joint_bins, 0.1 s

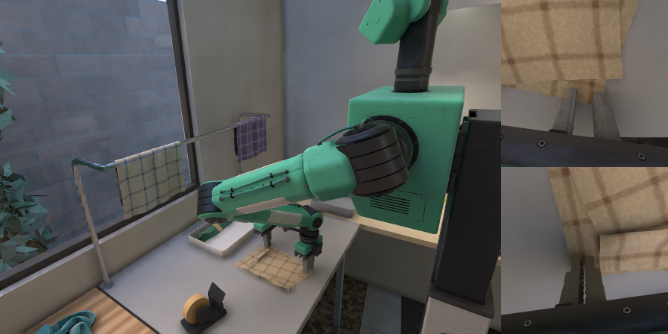R joints 55 22 -91 88 57 -76 -102, 514 -54 21, 0 -2 -100, 12 99 -2, 4. L joints 68 9 -124 110 54 -66 106, 308 -9 21, 0 1 -100, -16 -99 -1, 20. Torso joints 793. Base. Camera -40 773 730, 56 -75 -34, -81 -58 -5

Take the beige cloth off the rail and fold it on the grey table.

128 129 128 129 128 128 129 19 128 129 128 129 127 128 128 64 128 128 128 128
